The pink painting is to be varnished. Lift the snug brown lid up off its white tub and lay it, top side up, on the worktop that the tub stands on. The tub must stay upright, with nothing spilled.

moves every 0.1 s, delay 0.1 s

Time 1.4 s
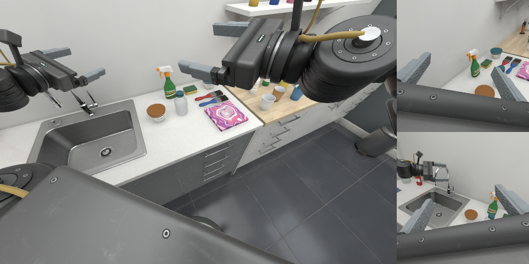C551 R500524323420509559554471579110e612543295 L409547363530512595587538468110e348534247

hold
L502507502499501499500
L504519505497503498500
R500500500 L507535509495505497500
L510547513493506497500
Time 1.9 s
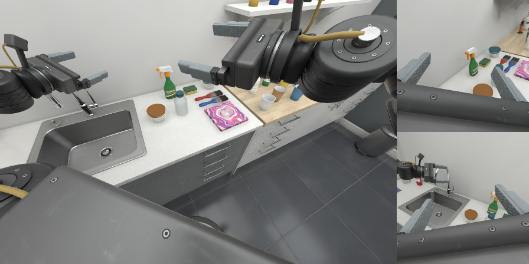C551 R500524324420509559554471579110e611543295 L410552364532514594586536465110e348535249

L511555516492507496500
L512557516491507496500
L512558515491507496500
L512558515491507496500
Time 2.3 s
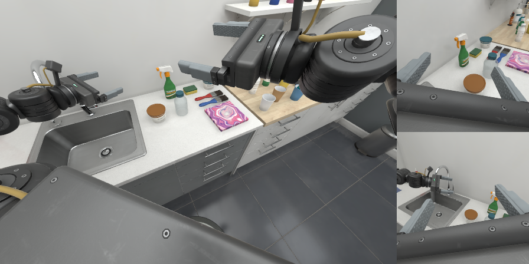C551 R500524323420509559554471579110e612543294 L414572370541522588584527454110e347541258

L512558515491508496500
L512558515491508495500
L512558515491507495500
L512558515491507496500
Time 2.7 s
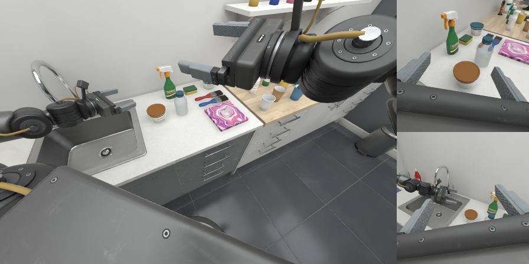C551 R500524323420509559554471579110e612543295 L419594375552529581580516443110e348546272

L512556514491507496500
L512554513491507496500
L510547512493506496500
L508538509494505497500
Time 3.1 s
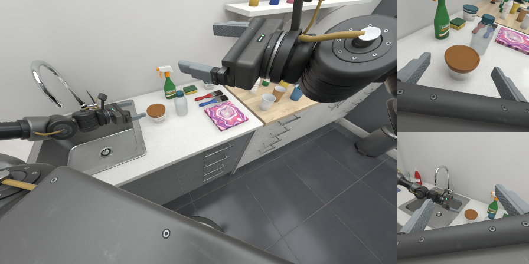C551 R500524323420509559555471579110e611543295 L423616381561534572575504434110e351553287

L505523506
L502510502
hold
L500499499
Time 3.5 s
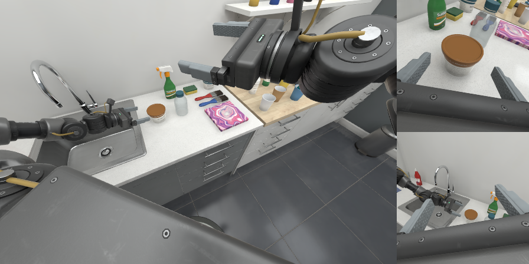C551 R500524323420509559554471579110e612543294 L425624383564536568573500431110e355558295

hold
hold
L501502501
L506510506
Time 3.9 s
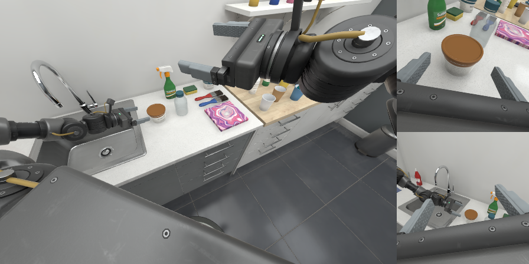C551 R500524323420509559554471579110e612543295 L425624383564536568573500432110e355558295

L512521513499501500500
L518531520
L522536524e524524536
L522532524e525523534
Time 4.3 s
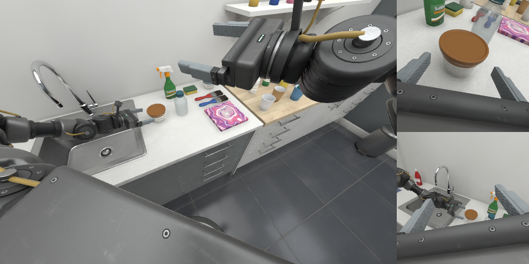C551 R500524323420509559554471579110e612543295 L429632389565536567572500431110e358563301

L521523522e522519527
L519514519
L517509517
L511504511
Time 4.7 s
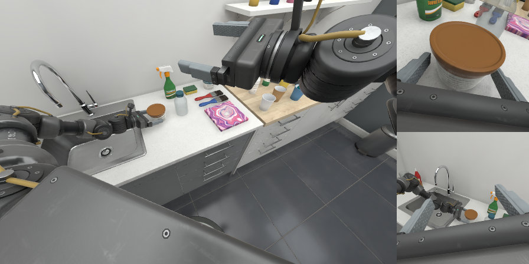C551 R500524323420509559554471579110e611543295 L437641397565536567572500431110e367571312

hold
L501500501
L500499500500500500460
L500499499500500500460
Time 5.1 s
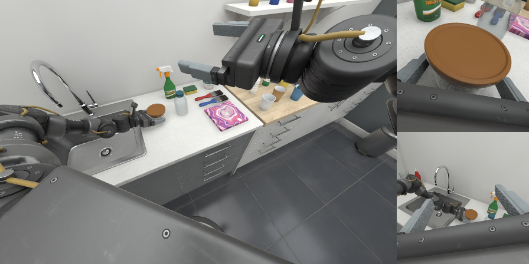C551 R500524323420509559554471579110e611543294 L439642399564536567572500431110e369572314

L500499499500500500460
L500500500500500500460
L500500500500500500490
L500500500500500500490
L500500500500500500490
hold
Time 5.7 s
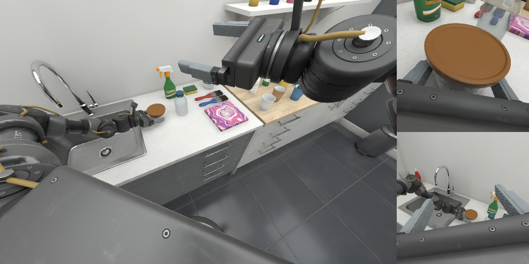C551 R500524323420509559554471579110e611543295 L439641399565536567572500431090e369572315

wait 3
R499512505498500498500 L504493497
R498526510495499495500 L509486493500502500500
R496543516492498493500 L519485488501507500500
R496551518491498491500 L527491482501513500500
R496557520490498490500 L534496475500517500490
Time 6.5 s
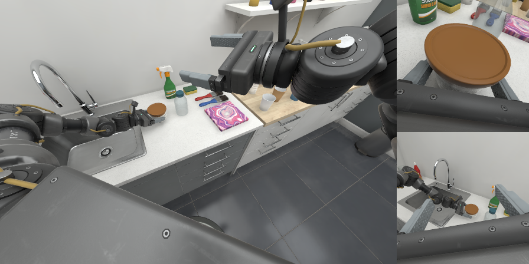C551 R500532327420516557552473581110e611547295 L442638396566536565570500429092e368570314

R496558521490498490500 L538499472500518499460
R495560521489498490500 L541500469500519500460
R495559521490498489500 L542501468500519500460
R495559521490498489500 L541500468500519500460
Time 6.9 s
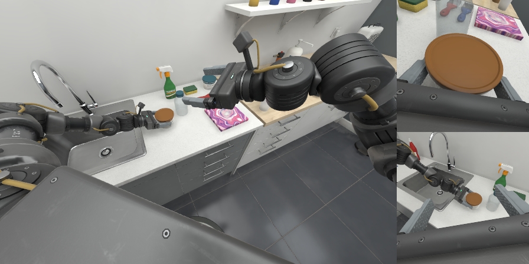C551 R497554335421534551546478586110e608557297 L456638387580536549552500415098e370571316

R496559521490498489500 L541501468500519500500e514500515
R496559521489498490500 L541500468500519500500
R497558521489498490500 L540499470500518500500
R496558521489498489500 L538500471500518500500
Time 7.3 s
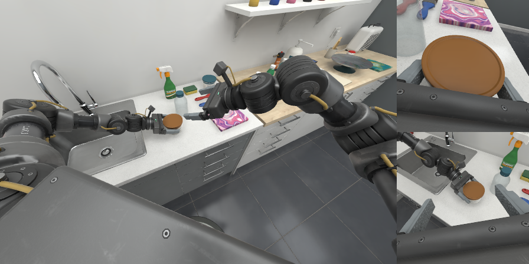C551 R495577343426551543541484590110e602564299 L472638375589536527529500404102e375571321

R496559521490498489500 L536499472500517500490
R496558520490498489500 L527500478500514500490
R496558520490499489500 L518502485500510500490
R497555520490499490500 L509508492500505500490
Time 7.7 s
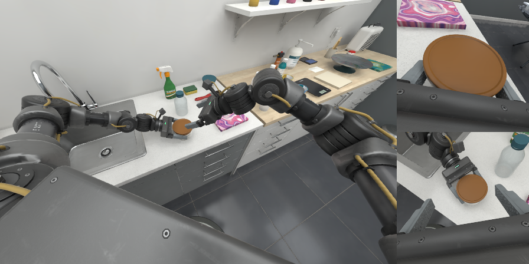C551 R494600351433567533536491593110e593568302 L485638364593536507508500400094e381573326

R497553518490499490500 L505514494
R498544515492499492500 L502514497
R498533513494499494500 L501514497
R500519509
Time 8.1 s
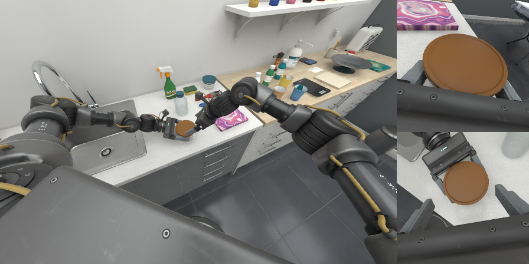C551 R492620358442578522534499594110e581569306 L488639363594534503503501400094e384574329

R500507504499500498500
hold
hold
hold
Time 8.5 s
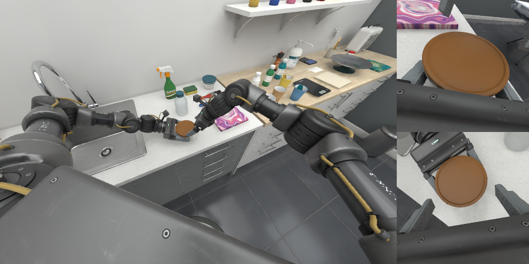C551 R492625360444581520533500594110e576569306 L488640363594535503503501400093e384575329

hold
R501500502
R501501503
R501501503
hold
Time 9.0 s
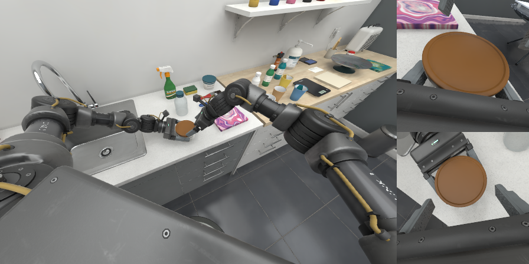C551 R492624360444581520533500594110e576569306 L488640363594535503503501400093e384575329

hold
L500506500
L500502500499500502517
hold
L500501500
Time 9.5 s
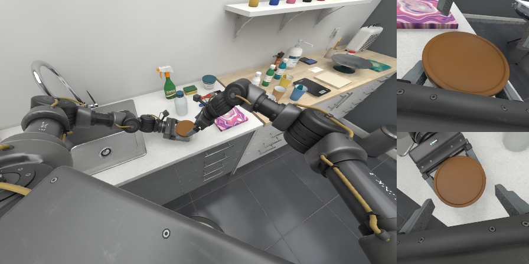C551 R492625361444581520533500594110e576569306 L488640362593535503503500400096e383574328

hold
L499499500
L495503500
L491505501
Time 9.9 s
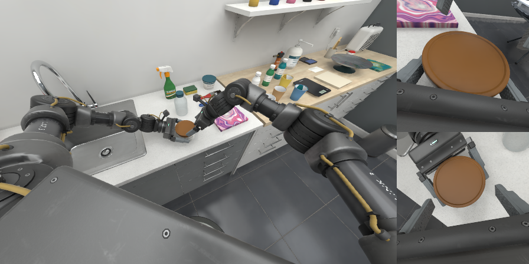C551 R492625361444581520533500594110e576569306 L488640362593536503503500400110e383574328

L491506501
L494503500
hold
hold
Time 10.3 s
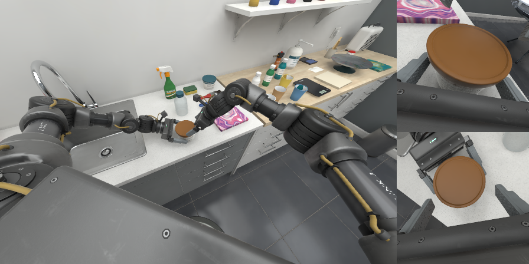C551 R492625360444581520533500594110e576569305 L485642362593536503503500400110e382574327

hold
L500501500500500500460
L500501500500500500460
L500500500500500500460
L501499500500500500460
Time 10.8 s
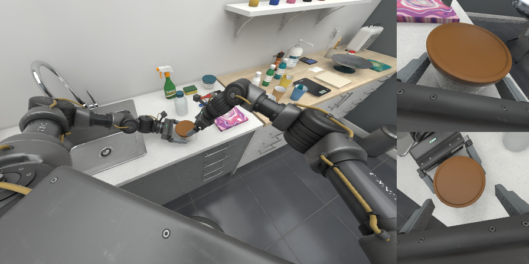C551 R492625360444581520533500594110e576569306 L485642362593536503503500400103e382574327

L501499500500500500490
L501499500500500500490
L500499500500500500490
L500499500500500500490
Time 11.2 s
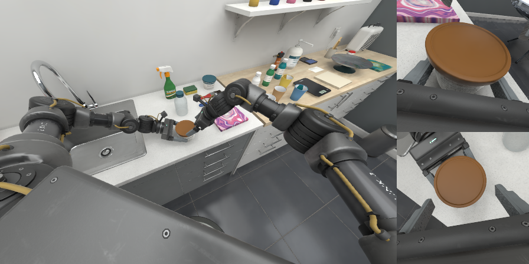C551 R492625360444581520533500594110e576569305 L485642362593536503503500400090e382574327

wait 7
L500499499
hold
hold
R492506501 L500500499
R485512503 L500502499
R480515504 L500504499
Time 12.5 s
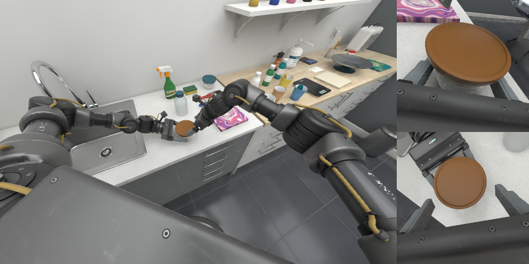C551 R490626361444581520533500594110e575569306 L485642362593536503503500400090e382574327

R482511505 L500505500
R484507505
R486504505
R492503504 L499506499
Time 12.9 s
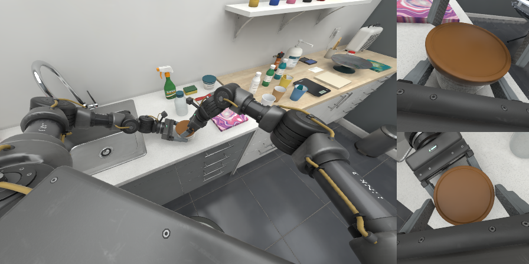C551 R484630363444581520533500594110e567570306 L485642363593536503503500400090e383575328

hold
hold
R500500500
R500500500500500500460
R500500501500500500460
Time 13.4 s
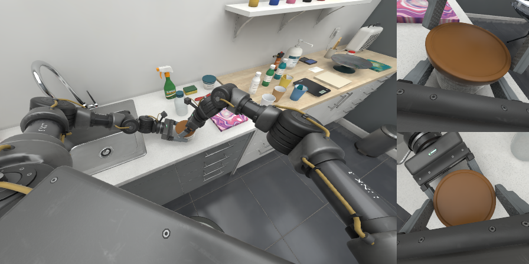C551 R482630363444581520533500594110e564570306 L485642363593535503503500400090e382575328

R500500501500500500460
R500500501500500500490
R500499501500500500490
R500497501500500500490
R500493501
R500489501
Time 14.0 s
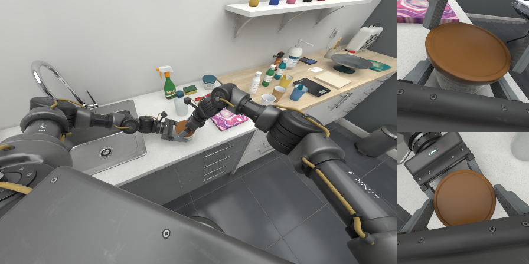C551 R482630363444581520533500594108e564570306 L485642363594535503503500400090e383575327

R500481501 L499505499
R501478499 L500504499
R500475500 L500502499
R500475500 L500500499
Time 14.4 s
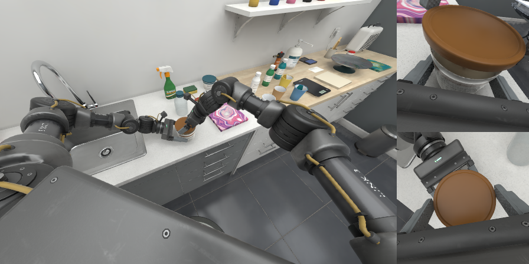C551 R482623363444581520533500594108e565566307 L485642363594535503503500400090e383575327

R501480500 L499499499500500501500
R501489499
hold
hold
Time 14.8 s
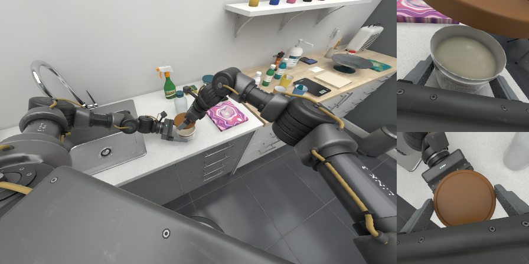C551 R482617363444581520533500594108e565562307 L485642362593536503503500400090e382575327

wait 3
R500500498
hold
R500500498
hold
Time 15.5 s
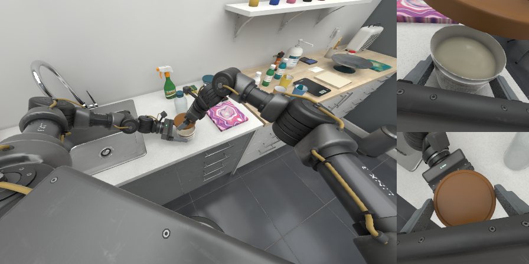C551 R482617363444581520533500594108e565562307 L485642362593536503503500400090e382575327

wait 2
L497491503500499500500
L492485507500497500500
L482485515500492500500
L473491521500486499500e483493487
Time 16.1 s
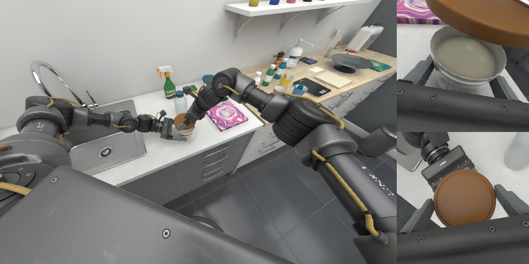C551 R482617363444581520533500594108e566562307 L484640363593536504505500400090e381573326

R500500498500503500500 L464496529500481499500e482494485
R500502497500507500500 L459498533500479499500e482497483
R500507496500512501500 L456499535500478500500e483498483
R500514495500515501500 L455499536501478500500
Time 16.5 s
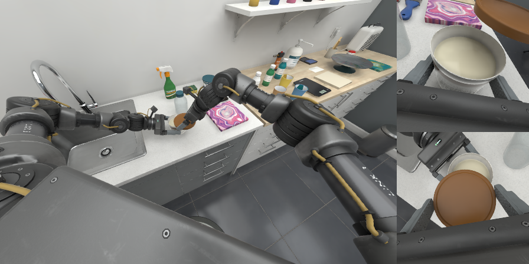C551 R482617362445581522537500593108e567563307 L472638374590536524526499404090e375571321

R500527495500512500500 L455498535501478500500
R500538496500508500500 L455498535500478500500
R500547497 L455499534500478500500
R500547498 L457499533500479500500
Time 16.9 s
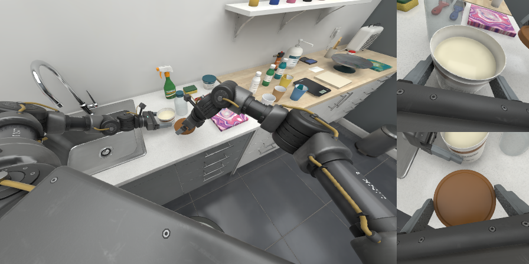C551 R482626361449581530551500586108e568571306 L454638387579536549553500415090e369570315

R501541499 L466501525500483500500
R501531499 L477503517501488499500
R501522499 L488508508
R500516499 L495511503
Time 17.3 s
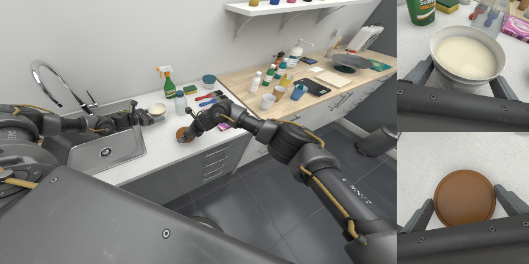C551 R482642360449580530552501586108e567580303 L440638397566536566571499430090e368571313

R500509500 L500509500500500500500
hold
R501501499
L500499499
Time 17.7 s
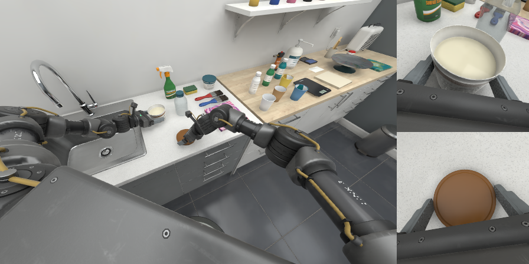C551 R482646361449580531552500586108e567583302 L439642399565536567572499431090e369573314

hold
R501501499500500499510 L500500500500500500520
hold
hold
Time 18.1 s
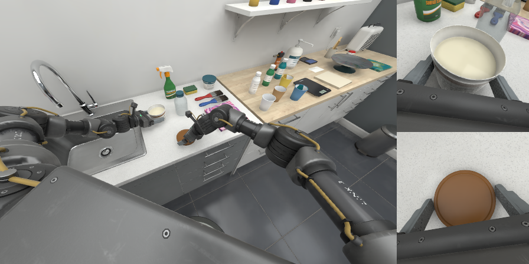C551 R482646361449580531552500585110e567583303 L439642399565536567572500431090e369573314

hold
hold
hold
R505497496500500500500 L496499495
R513491491e518502498 L490496489
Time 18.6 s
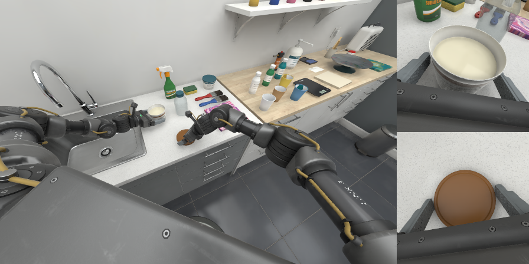C551 R482646361449580531552500585110e567583303 L439642399565536567572500431110e369573314

R521479487e528497499 L483491481
R523467485e531490500 L478487475
R524457485 L474482471
R524452485 L472476470
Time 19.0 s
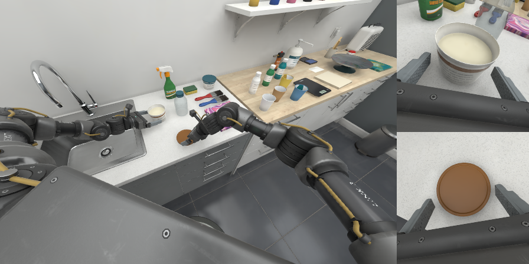C551 R488640357449580531552500585110e576582302 L434639393565536567572500431110e364569309

R522454486 L473471472
R518463488 L475469474
R512475492 L479472478
L484479482
